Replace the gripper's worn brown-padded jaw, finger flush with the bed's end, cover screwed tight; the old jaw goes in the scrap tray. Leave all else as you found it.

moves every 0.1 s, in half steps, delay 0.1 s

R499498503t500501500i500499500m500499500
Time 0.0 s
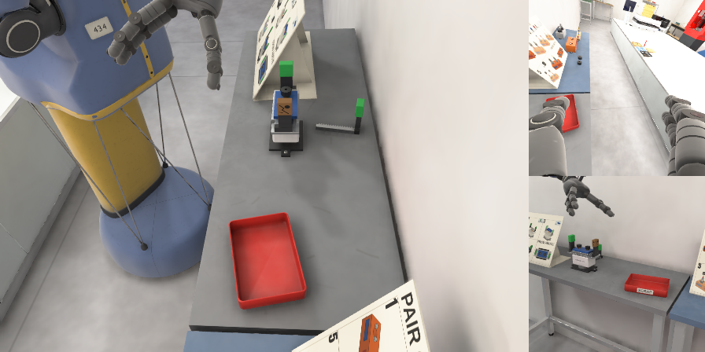C546 R453591407465553423406483531152t500408677i515590678m485590678e401472467

R508504512503500498500t500509500i500491500m500491500e502500506
R520512523510500493500t500512500i500488500m500488500e499498520
R534518533517500489500t500511499i500489499m500489499e496496508
R543522539523500487500t500508499i500490499m500490499e492500474
R546526541526500485500t500506500i500489500m500489500e492502448
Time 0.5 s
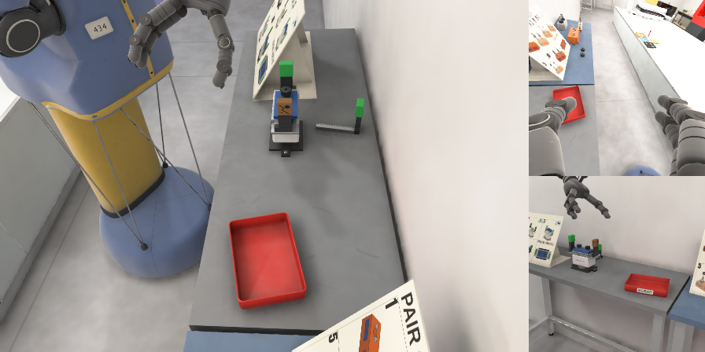C546 R459594413468562428406485529132t500422677i515576678m485576678e400472470

R548526540526498485500t500506500i500488500m500488500
R549522542526498485500t500506500i500488500m500488500e492510419
R549520545527498487500t500507500i500488500m500488500e495516412
R550518543527496487500t500508500i500488500m500488500e494516422
R550518543527494487500t500509500i500488500m500488500e494516430
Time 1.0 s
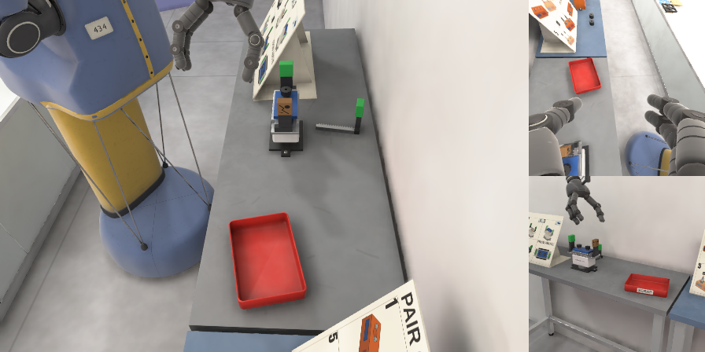C546 R473602424478581446404490525104t500432677i515558678m485558678e398473453

R550518543527494487500t500509500i500488500m500488500e497518430
R550518543527494487500t500509500i500488500m500488500e501522430
R550520543527494490500t500510500i500488500m500488500e508534418
R550522543527494490500t500510500i500495500m500495500e513540415
R549524542527492490500t500511500i500495500m500495500
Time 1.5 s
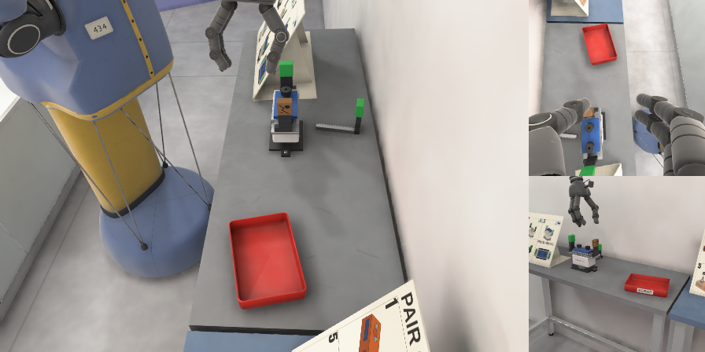C546 R487608436489593466402495518071t500446677i515540678m485540678e399479436

R548524543525492491500t500512500i500496500m500496500
R546526544523492492500t500512500
R547528546524492493500t500505499i500495499m500495499
R544530545524494493500t500516496i500486497m500486497
R543534543522494493500t500506499i500496499m500496499e526544452
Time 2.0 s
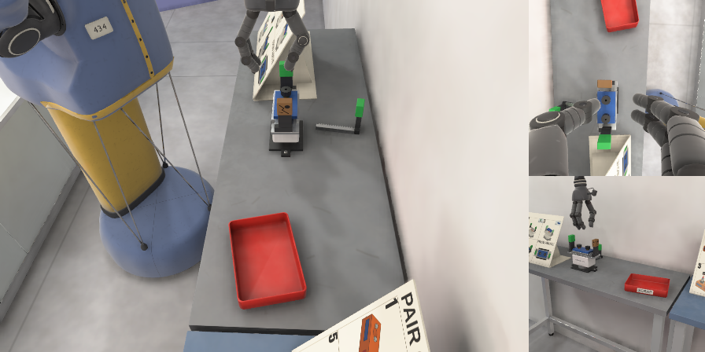C546 R500616448496599487401498510050t500462676i515534678m485534678e405489421

R536530536518494495500t500499501i500504501m500504501e522538464
R524520529514494496500
R512512518
R504502507503500498500
hold
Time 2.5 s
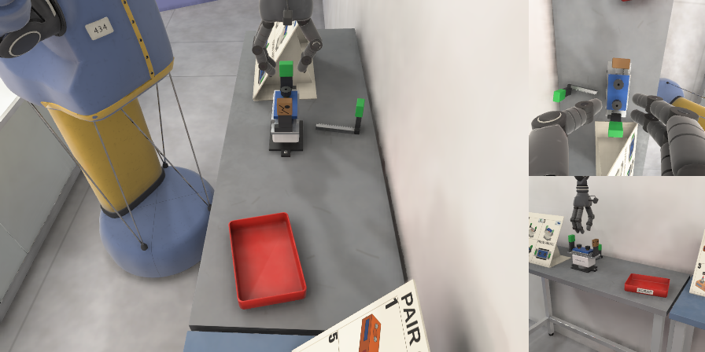C546 R508622455500600499400500506049t500464676i515535678m485535678e410497414

hold
hold
hold
R498498504
R497498507
hold
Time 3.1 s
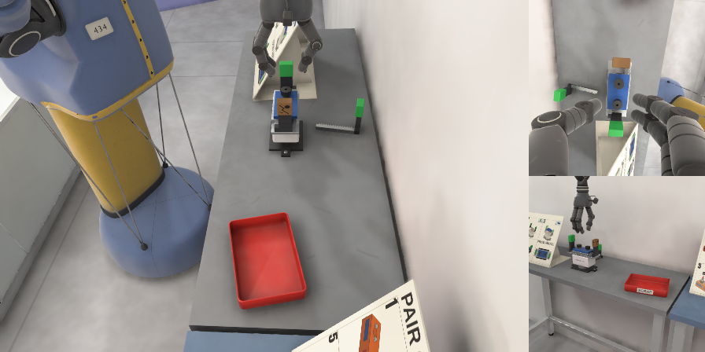C546 R508622455500600500400500506049t500463676i515535678m485535678e410497412

hold
R498496504t500501500i500499500m500499500
R489492509t500509500i500491500m500491500
R478490514t500504500i500497500m500497500
R476504514t500515496i500488497m500488497
R481526510t500505500i500495500m500495500
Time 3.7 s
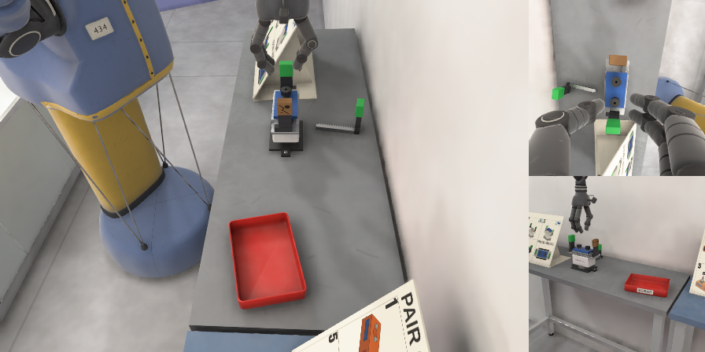C546 R505622457500600500400500506038t500469676i515530678m485530678e408496412

R496552501
R512566492t500501500i500499500m500499500e535534484
R516564492t500517494i500487496m500487496e536534488
R513548494t500504499i500497499m500497499e529530490
R506534498t500510497i500491498m500491498e521524491
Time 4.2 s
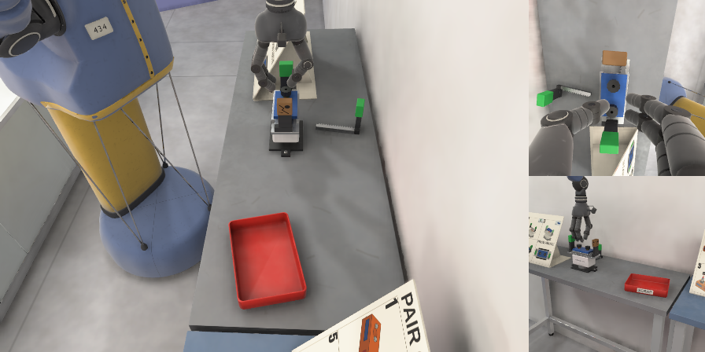C546 R505635456500600500400500506019t500480674i515522676m485522676e414503409

R501526502t500490504i500506503m500506503e516518492
R499522503e512516492
R499518503e510514493
R499510503
hold
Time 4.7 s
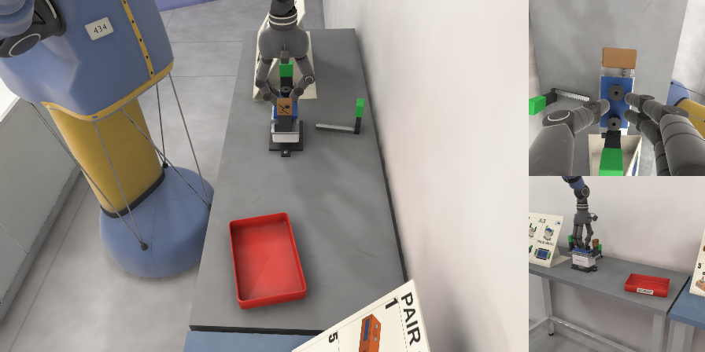C546 R506644455500600500400500506024t500476676i515523678m485523678e418507407

hold
hold
hold
R522498490
R539500476
R530500466
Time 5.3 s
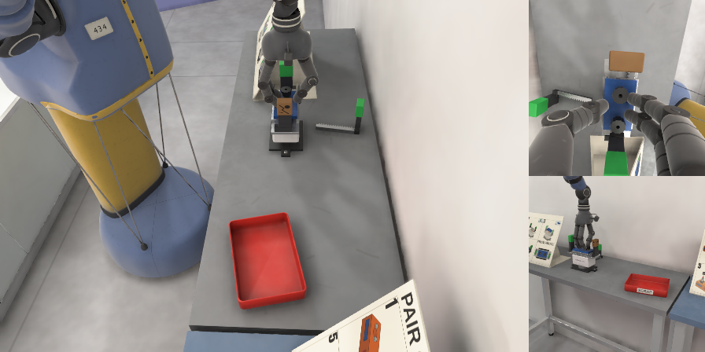C546 R509644454500600500400500506030t500475677i515531680m485523678e419508408

R510500460i500489498
R482498466i500484497
R463498469499500498500i500484496e466492474
R458498494i500495498m500489497e472490483
R464496522i500501500e484494494
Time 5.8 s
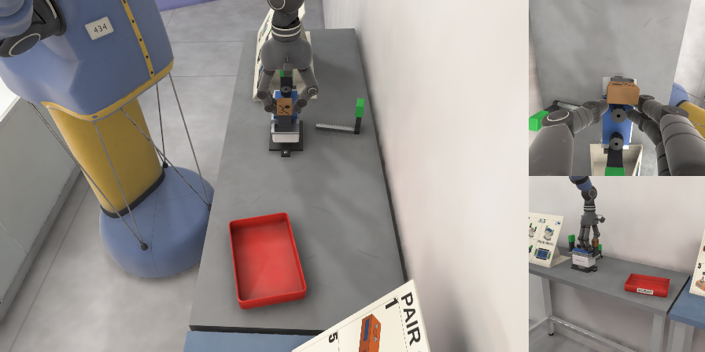C546 R506644445500600500400500507026t500475677i515521677m485526679e416508403

R480496539i500504501m500499500e502498506
R496498548e517500515
R511500546t500510498
R526500528t500512497m500501500
R540498502t500508498
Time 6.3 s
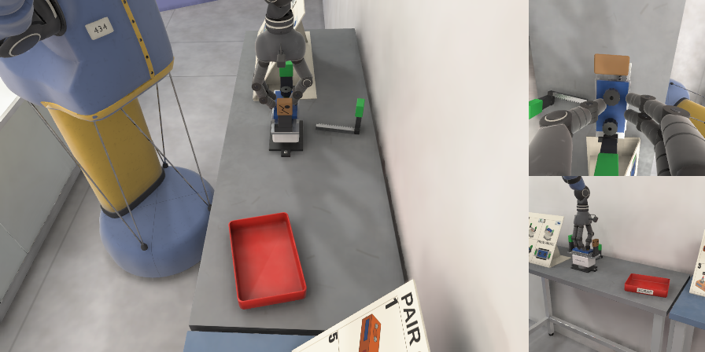C546 R505644454500600500400500507028t500473677i515524678m485524678e416507406

R543498481t500501500
R527498468t500498501
R507500460i500488498
R482498466i500483497
R465498473t500499500i500485497m500492499e467492476
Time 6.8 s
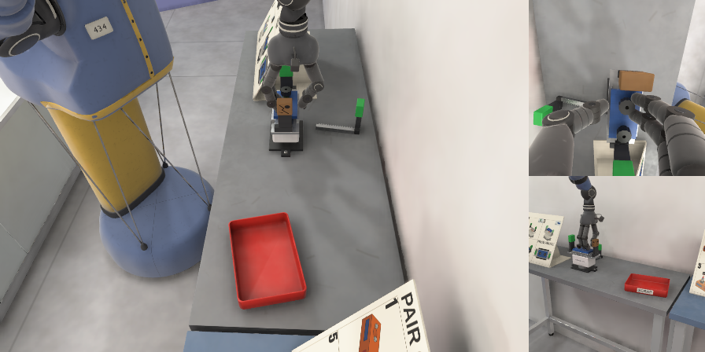C546 R510644448499600500400499507033t500475677i515529679m485533680e419509406

R459498496i500496499m500489498e471490485
R463496520i500502501e483494492
R478496539i500504501m500499500e502498503
R496498548m500501500e517500515
R513500544t500511498
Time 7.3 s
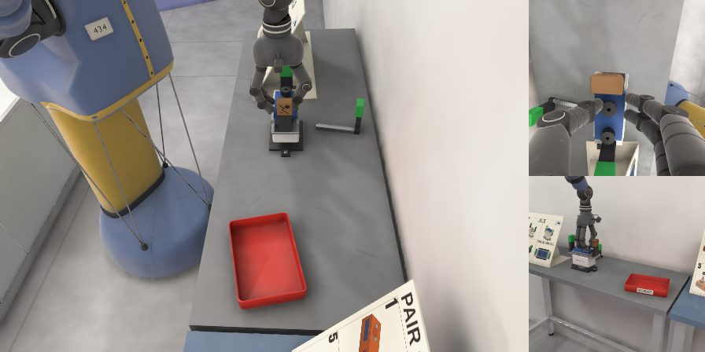C546 R503644450501600500400501507036t500465679i515523678m485523678e414507403

R527498530t500513497
R540496502t500509497
R541500482t500501500
R527500468t500498501
R510500460t500497501i500488498
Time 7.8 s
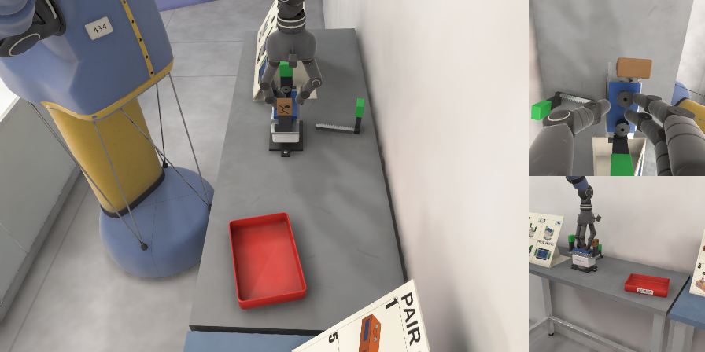C546 R510644452499600500400499507030t500477676i515536680m485524678e420508408

R483498468i500484497
R462498472i500485496m500492498e466492474
R458498494i500496499m500488498e470490484
R463496520i500502500e483492492
R480496539i500504501m500499500
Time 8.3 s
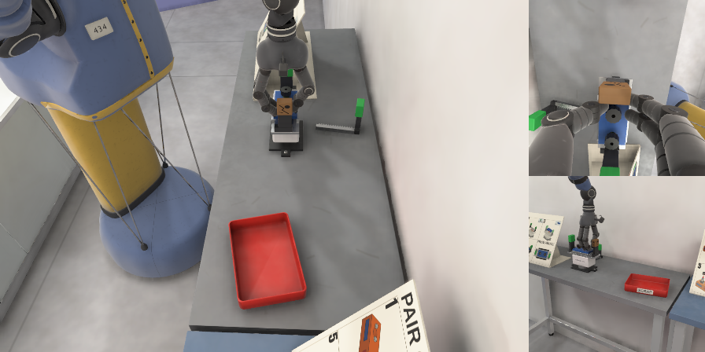C546 R505644446500600500400500507025t500475677i515520677m485525678e414507403

R496496548
R511500546t500510498m500502500
R526498528t500512497
R540498502t500509498
R542500484t500501500
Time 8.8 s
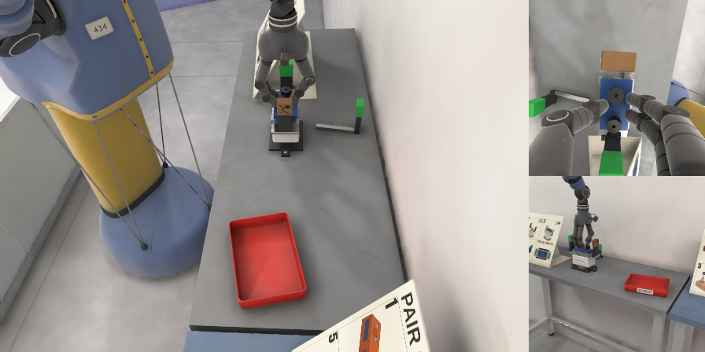C546 R507644455500600500400500507025t500476676i515524678m485524678e418507407

R527500468t500498501e506508498
R508498458i500488498
R482498466i500484497
R464498471t500499500i500485497m500492499
R458498494i500495499m500489498
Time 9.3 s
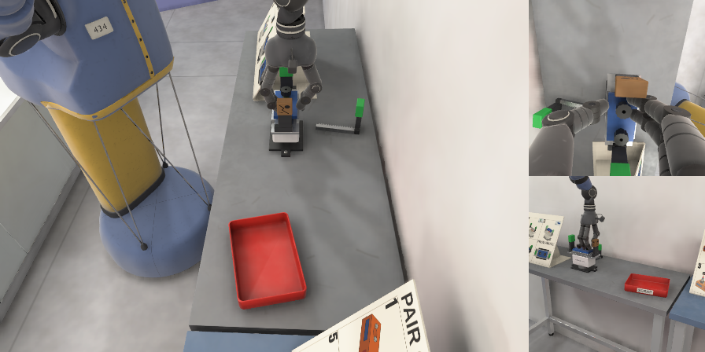C546 R508644447499600500400499507029t500475677i515523678m485531679e418508405

R463496520i500502501
R479496540m500499500
R497498550m500501500e517498518
R513500544t500511498e528502524
R526498528t500513497i500501500
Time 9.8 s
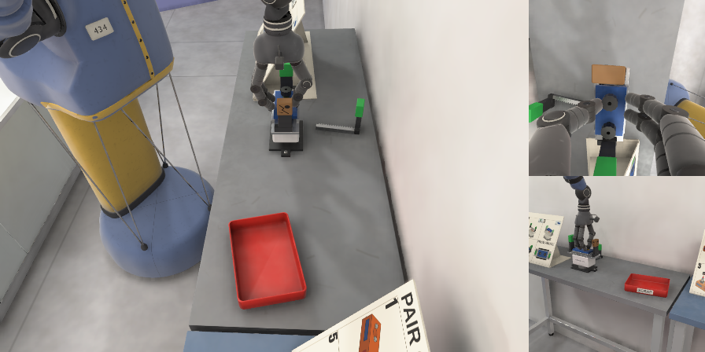C546 R504644453500600500400500507033t500468678i515523678m485523678e415507404

R540498502t500509498
R541500482t500501500
R527498468t500497501
R508498461i500488498
R482498466t500498500i500484497
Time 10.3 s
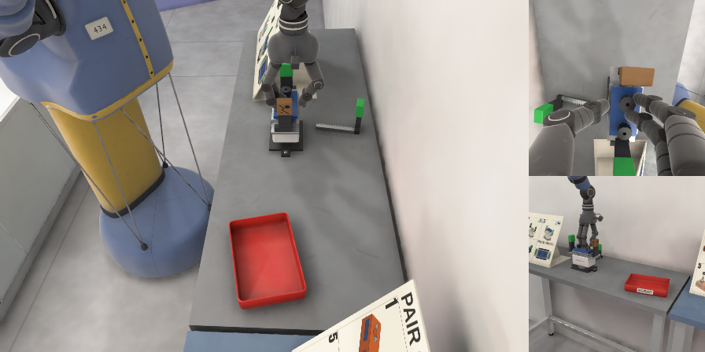C546 R511644450499600500400499507033t500476677i515536680m485528679e420508408

R464498471i500485496m500492498e466492474
R459498496i500496499m500489498e473490484
R463496520i500502500e484492494
R479496540i500504501m500499500
R496498548m500501500
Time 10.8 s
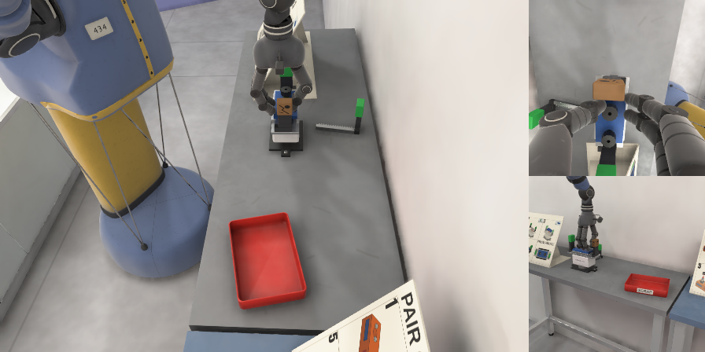C546 R503644447500600500400500507032t500468678i515522677m485522678e413507403

R513500544t500511498
R526498528t500513497m500501500
R540498502t500509498
R541500482t500501500
R527498468t500497500
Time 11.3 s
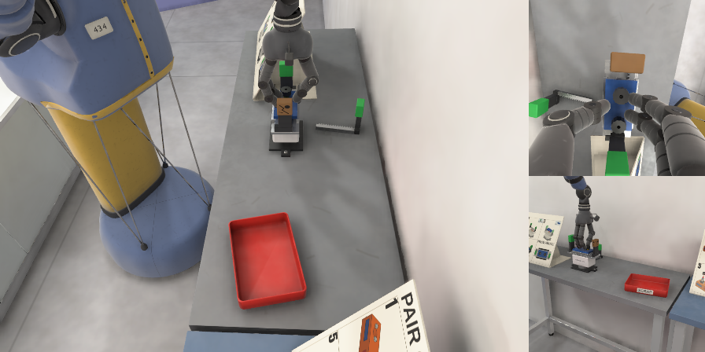C546 R509644454499600500400499507027t500478676i515531679m485524678e419508408

R510498460t500497501i500488498e491502487
R482498466i500484497e475496481
R464498471i500484497
R458498494i500495499m500489498
R463496520i500502500
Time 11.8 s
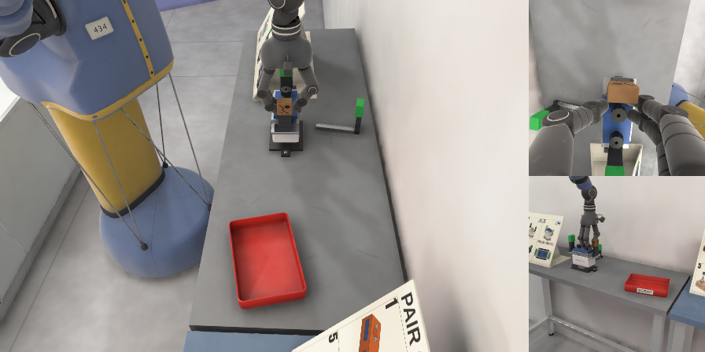C546 R506644445500600500400500507026t500475677i515520677m485526678e415508404

R479496540m500499500
R497498550
R513500544t500510497
R526498528t500512497e530506523
R538498503t500508497e528508517
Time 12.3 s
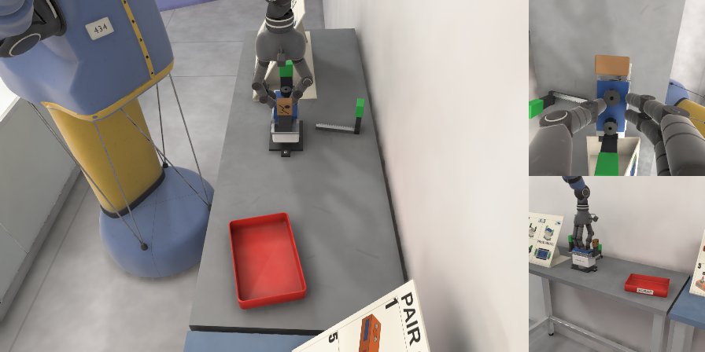C546 R505644454500600500400500507028t500473677i515523678m485523678e416507406

R541500482t500501500e524512508
R528500467t500498501
R510500460i500489498
R482498466i500484498
R465498468i500484497
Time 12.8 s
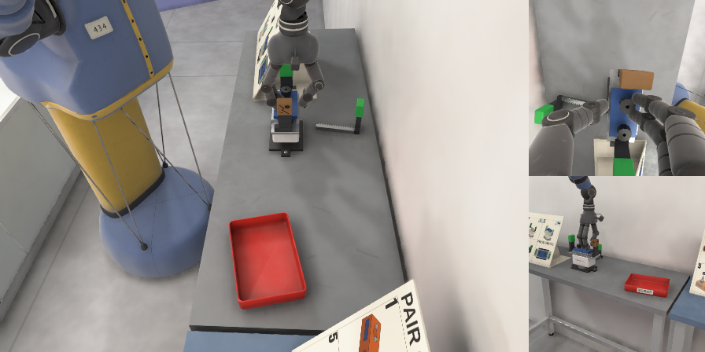C546 R510644449499600500400499507034t500475676i515530679m485533680e419508407

R472498483i500494499m500489498
Ri500501500m500493498
Rm500498499
Ri500503501m500501500
R496498505
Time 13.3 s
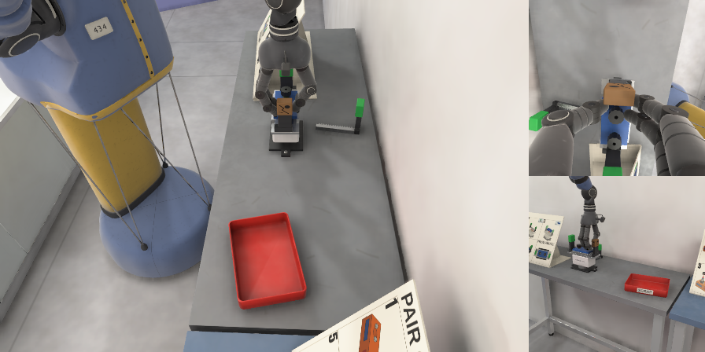C546 R506644445500600500400500507025t500475677i515522678m485523678e415507403

R484498513
R472498523i500501500
R481498537e500496507
R495498547e517498518
R513500544t500511498e528504520
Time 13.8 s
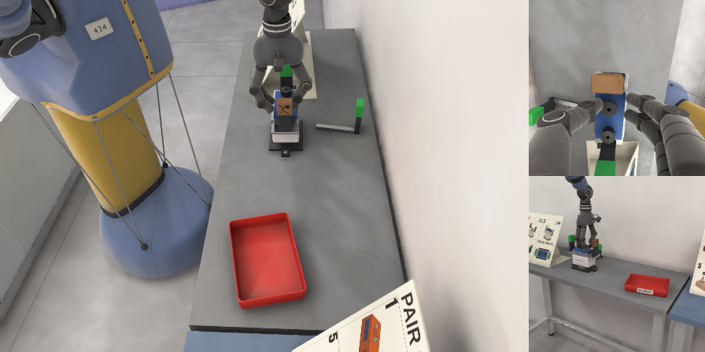C546 R503643450501600500400501507036t500465679i515524678m485524678e413506403

R527500530t500513497
R538498503t500509497
R541498482t500501500
R528498467t500498501
R508500461t500497501i500488497
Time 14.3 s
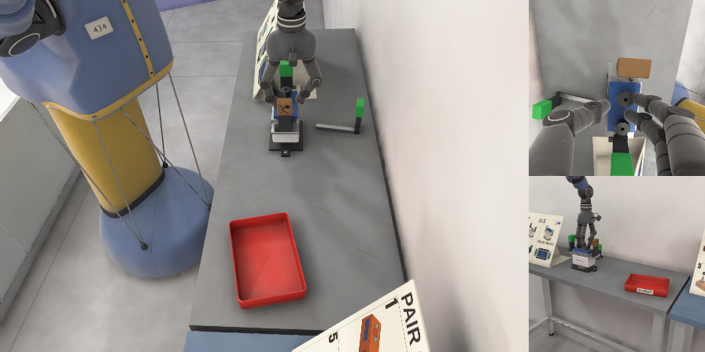C546 R511643452499600500400499507030t500477676i515537680m485523678e420508408

R481498467i500483496
R463498469i500484496e465492475
R460498493i500495499m500490498
R464496522i500502501
R480496539m500499500
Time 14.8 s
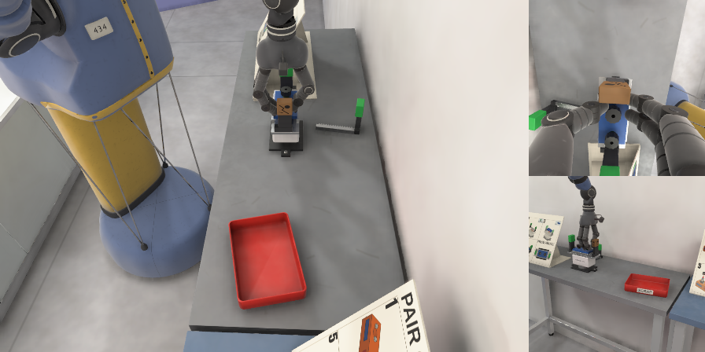C546 R504644446500600500400500507026t500474677i515520677m485524678e414507403

R496498548i500503501
R511500546t500510498
R526498528t500512497m500501500
R540498502t500509498
R541500482t500501500e522510512
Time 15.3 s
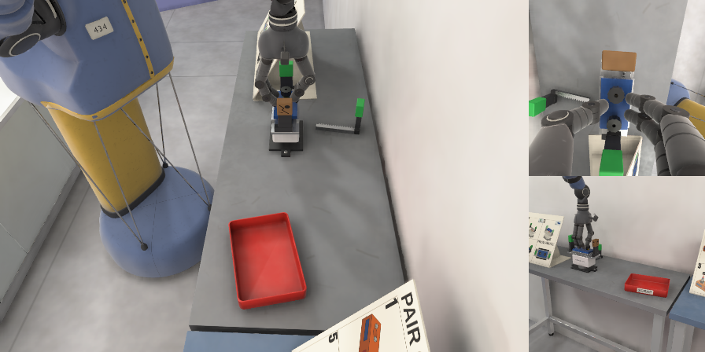C546 R507643455500600500400500507025t500476676i515524678m485524678e418507407

R528498467t500498501
R510498460t500497501i500488498
R481500467i500484497
R463500469i500484496m500492499
R458500494i500495499m500489498
